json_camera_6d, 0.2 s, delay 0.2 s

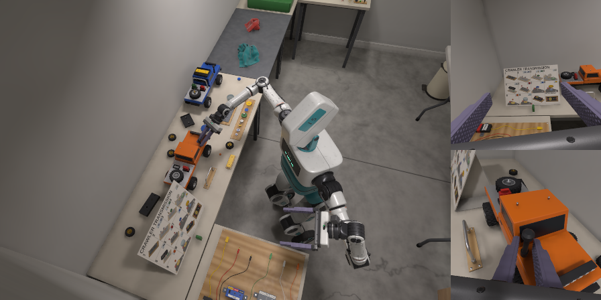R -161 -46 1808, -58 78 23, -65 -61 45, 25. L 240 308 1136, -91 3 41, 20 -83 51, 128. Base. Camera 2441, -7 -55 -84
{"right": {"position": [-0.161, -0.046, 1.808], "rotation": [-0.494, -0.116, -0.862, -0.648, -0.612, 0.453], "gripper": 0.025}, "left": {"position": [0.240, 0.308, 1.136], "rotation": [-0.356, -0.551, -0.755, 0.202, -0.834, 0.513], "gripper": 0.128}, "base": [0.000, 0.000, 0.000]}

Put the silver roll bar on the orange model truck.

{"right": {"position": [-0.134, -0.061, 1.806], "rotation": [-0.487, -0.110, -0.866, -0.660, -0.603, 0.448], "gripper": 0.025}, "left": {"position": [0.240, 0.308, 1.136], "rotation": [-0.356, -0.551, -0.755, 0.202, -0.834, 0.514], "gripper": 0.128}, "base": [0.000, 0.000, 0.000]}
